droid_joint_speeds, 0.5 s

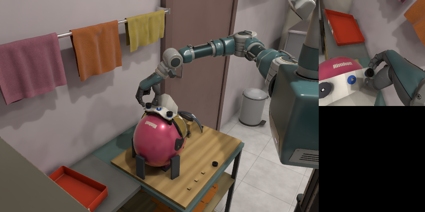R joints 96 77 -103 104 82 -46 12, 543 -322 1087, 0 0 -100, 95 32 0, 33, tips 15 23 125, 23 71 125, 7 71 125, -10 41 65, -22 40 59. Torso joints 821. Base. Camera 308 642 1639, 17 -85 -50, -98 -19 0

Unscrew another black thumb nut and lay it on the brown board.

[-0.02, -0.29, 0.02, 0.23, -0.94, -1.00, 2.29, 0.66, 0.000, 0.000, 0.000, 0.000, 0.000, 0.000, 0.000, 0.000, 0.000, 0.000, -0.002, 0.001, 0.002, -0.002, 0.001, -0.006, 0.000, 0.000, 0.000]
